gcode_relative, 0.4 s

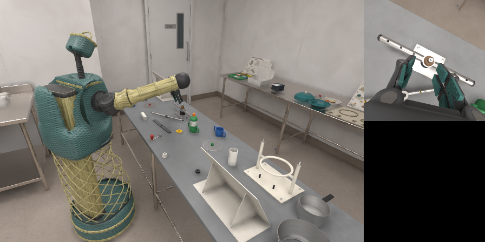R 822 -308 163, 38 -11 -92, -34 -94 -2, 52. Base. Camera -820 -1340 930, 76 46 -46, 52 -85 1

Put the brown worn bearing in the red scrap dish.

G91 G1 X33.3 Y-23.1 Z-3.8 A-1.5 B-1.9 C10.0 S52.2
